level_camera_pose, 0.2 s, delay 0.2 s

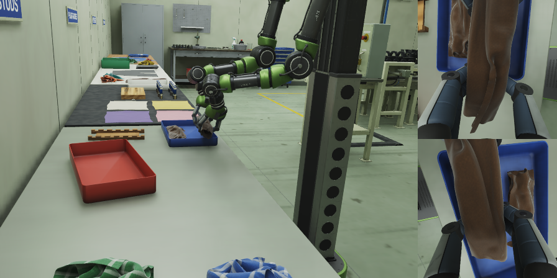R -23 428 1655, -18 94 -30, -97 -22 -12, 4, tips 0 -11 146, 12 10 147, -12 9 146. L -2 429 1553, -39 86 33, 92 34 19, 3, tips 0 11 146, 12 -11 147, -12 -9 146. Base. Camera 1316, 1 29 96, 100 -4 0
R494607664482594470403478488004t500500500i500500500m500500500 L499607638461586533592534519003t500500500i500500500m500500500 B500500500

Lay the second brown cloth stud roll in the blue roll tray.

R494607664482594470403478488000t500503499i500498500m500499500 L500607638461586533592534519001t500499500i500502499 B501491500
